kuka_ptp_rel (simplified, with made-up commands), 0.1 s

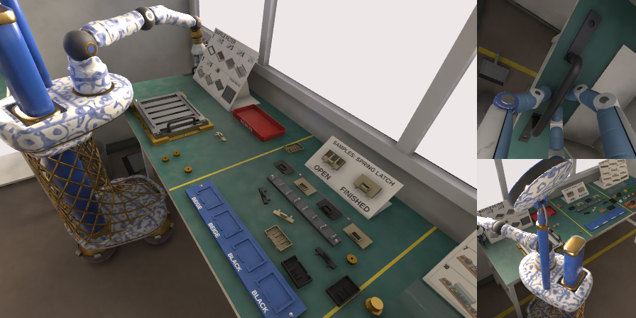R joints -11 79 -27 33 22 68 110, 730 21 22, 7 -10 -99, -37 -93 7, 18, tips 0 -17 146, 16 9 146, -14 8 147. Torso joints 592. Base. Camera -415 -1077 677, 63 42 -66, 60 -79 6

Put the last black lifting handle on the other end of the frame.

GRIP(8.4)
SET_thumb({thumb_x 0.0, thumb_y 1.6, thumb_z 0.0})
SET_index({index_x -1.1, index_y -1.1, index_z 0.0})
SET_middle({middle_x 1.4, middle_y -0.8, middle_z 0.4})
